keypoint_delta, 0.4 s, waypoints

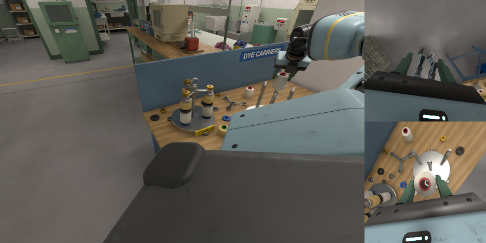R 443 285 691, 16 87 47, 95 0 -32, 51. L -387 262 -190, 0 100 -1, 11 1 99, 64. Base. Head -66 38. Camera 579, 0 61 79, 100 0 0

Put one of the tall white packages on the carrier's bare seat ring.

R500645499503501499495501502 L500500500 B500500500
